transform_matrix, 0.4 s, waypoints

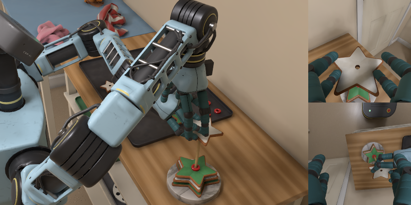R 399 -259 369, 0 0 -100, 0 100 0, 112, tips 19 -66 131, 19 66 131, -19 66 131, -19 -66 131. L 498 -164 235, 72 -46 -53, -54 -84 0, 71, tips 19 44 131, 19 -44 130, -19 -42 131, -19 33 132. Base. Camera 73 -852 912, 31 73 -61, 93 -37 4
right matrix: -1.000 -0.001 -0.002 0.399 -0.001 1.000 0.002 -0.259 0.002 0.002 -1.000 0.369; gripper: 0.112; thumb: 0.019 -0.066 0.131; index: 0.019 0.066 0.131; middle: -0.019 0.066 0.131; ring: -0.019 -0.066 0.131
left matrix: 0.445 -0.539 0.715 0.498 -0.283 -0.842 -0.459 -0.164 0.850 0.002 -0.527 0.235; gripper: 0.071; thumb: 0.019 0.044 0.131; index: 0.019 -0.044 0.130; middle: -0.019 -0.042 0.131; ring: -0.019 0.033 0.132
base: 0.000 0.000 0.000

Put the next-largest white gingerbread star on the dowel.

right matrix: -1.000 -0.001 -0.002 0.398 -0.001 1.000 0.001 -0.259 0.002 0.001 -1.000 0.370
left matrix: 0.437 -0.539 0.720 0.496 -0.279 -0.842 -0.462 -0.166 0.855 0.001 -0.518 0.224; thumb: 0.019 0.043 0.131; index: 0.019 -0.044 0.131; middle: -0.019 -0.030 0.131; ring: -0.019 0.019 0.129
